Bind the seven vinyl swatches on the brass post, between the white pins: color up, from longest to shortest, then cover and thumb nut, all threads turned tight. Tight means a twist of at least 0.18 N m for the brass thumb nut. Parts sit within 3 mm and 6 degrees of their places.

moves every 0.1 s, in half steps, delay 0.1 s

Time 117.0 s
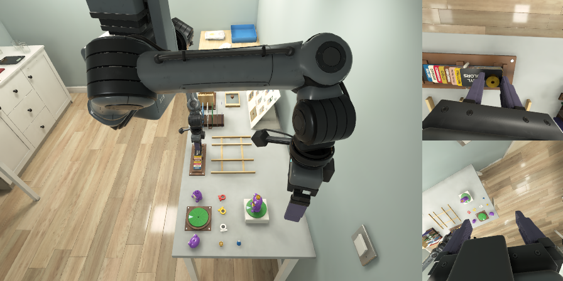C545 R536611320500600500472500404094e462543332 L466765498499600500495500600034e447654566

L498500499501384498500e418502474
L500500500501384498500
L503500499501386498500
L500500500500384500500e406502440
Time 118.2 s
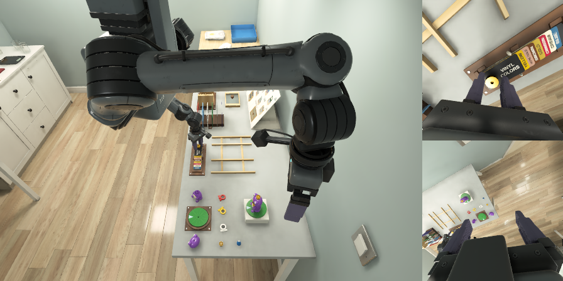C545 R536612320500600500472500404094e462543332 L465765498500600500430500429026e399654523

hold
L501500498
hold
L501500498500500500492
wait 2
L501500498500548500500
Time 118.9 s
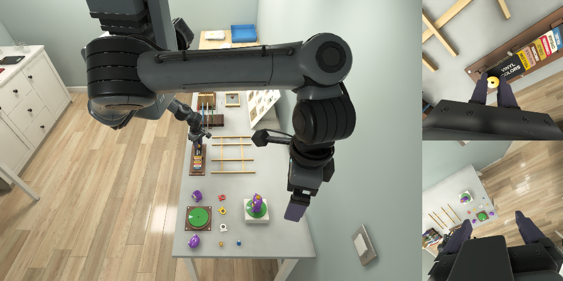C545 R536612320500600500472500404094e462543332 L465765498500600500430500428023e399654523

L501500498500596500500e550504602
L501500498500612500500
L501500498500612500500e576502603
L499500497500610500500
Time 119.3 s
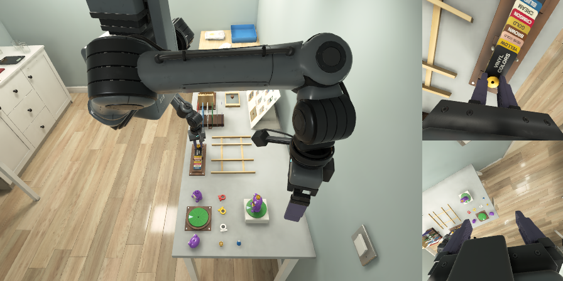C545 R536612320500600500472500404094e462543332 L465765498500600500400500500023e412654546

L501500498500610500500e592500579
L501500498500610500500
L501500498499612502500
L499500497501612503500e595500543
